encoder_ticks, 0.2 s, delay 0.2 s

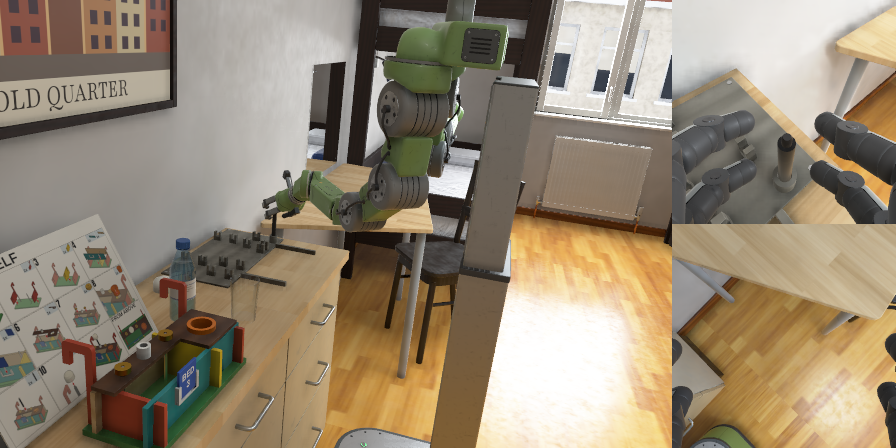R joints 91 -7 97 15 54 -106 80, 161 -723 224, 34 -28 -90, -71 -71 -5, 126, tips 18 -74 147, 18 74 147, -18 74 147, -18 -74 147. L joints -48 6 36 52 3 -45 112, 544 -286 114, 61 -55 -57, -67 -75 0, 38, tips 19 27 146, 18 -27 147, -18 -27 146, -18 27 146. Torso joints 763. Base. Camera -90 1394 686, 24 -92 -32, -96 -28 9
3082,1969,3148,2214,2661,845,2962,126,18,-74,147,18,74,147,-18,74,147,-18,-74,147,1501,2113,2460,2636,2085,1536,3319,38,19,27,146,18,-27,147,-18,-27,146,-18,27,146,763,0,0,2048

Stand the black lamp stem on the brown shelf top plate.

3081,1970,3146,2214,2660,845,2962,126,18,-74,147,18,74,147,-18,74,147,-18,-74,147,1502,2146,2433,2605,2074,1564,3316,38,19,27,146,18,-27,147,-18,-27,146,-18,27,146,763,0,0,2048
